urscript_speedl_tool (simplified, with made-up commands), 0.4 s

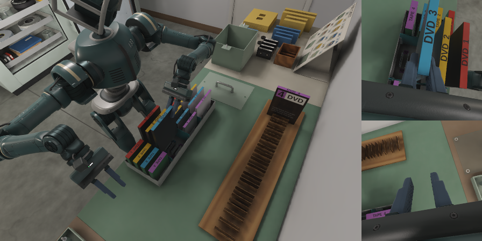R -229 598 217, 58 71 -40, -57 0 -82, 30. L -91 675 553, -37 72 -58, -84 0 54, 14. Base. Camera 892, -6 79 61, 100 7 0

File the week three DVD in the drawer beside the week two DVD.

right: speedl(in_tool([0.000, 0.000, 0.000, 0.00, 0.00, 0.00]), a=5)
right: rq_move(186)
left: speedl(in_tool([-0.068, 0.000, 0.056, 0.00, 0.04, 0.00]), a=5)
left: rq_move(255)
set_base([0.000, 0.000, 0.000])
